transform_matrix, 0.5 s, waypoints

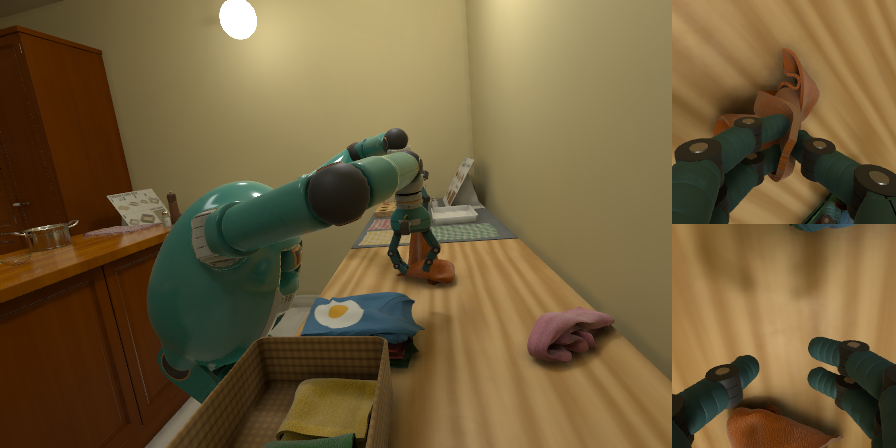R 477 -53 880, 0 9 -100, -100 9 1, 32, tips 0 -25 146, 12 24 146, -12 24 147. L 496 164 957, 23 -24 -94, 66 -67 34, 0, tips 0 9 146, 12 -5 147, -12 -3 147. Base. Camera 512 -887 1156, -24 95 -18, 97 22 -12
right matrix: -0.085 -0.996 0.002 0.477 -0.992 0.085 0.093 -0.053 -0.093 0.006 -0.996 0.880; gripper: 0.032; thumb: 0.000 -0.025 0.146; index: 0.012 0.024 0.146; middle: -0.012 0.024 0.147
left matrix: 0.714 0.660 0.233 0.496 0.700 -0.672 -0.241 0.164 -0.003 0.335 -0.942 0.957; gripper: 0.000; thumb: 0.000 0.009 0.146; index: 0.012 -0.005 0.147; middle: -0.012 -0.003 0.147
base: 0.000 0.000 0.000

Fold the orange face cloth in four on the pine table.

right matrix: -0.091 -0.996 0.002 0.477 -0.992 0.091 0.092 -0.053 -0.092 0.006 -0.996 0.880; thumb: 0.000 -0.026 0.145
left matrix: 0.696 0.682 0.227 0.509 0.718 -0.655 -0.233 0.140 -0.010 0.325 -0.946 0.997; thumb: 0.000 -0.010 0.137; index: 0.012 0.010 0.140; middle: -0.012 0.010 0.141
